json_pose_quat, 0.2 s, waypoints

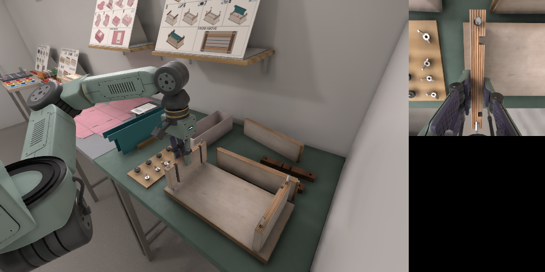R 559 1 105, 0 -1 -100, 0 -100 1, 17. Base. Camera 252 -349 478, 64 55 -54, 62 -78 -5
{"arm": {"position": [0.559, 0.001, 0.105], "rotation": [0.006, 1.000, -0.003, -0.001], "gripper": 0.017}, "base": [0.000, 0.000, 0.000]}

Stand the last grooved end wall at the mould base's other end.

{"arm": {"position": [0.559, 0.001, 0.088], "rotation": [0.002, 1.000, -0.006, 0.002], "gripper": 0.030}}
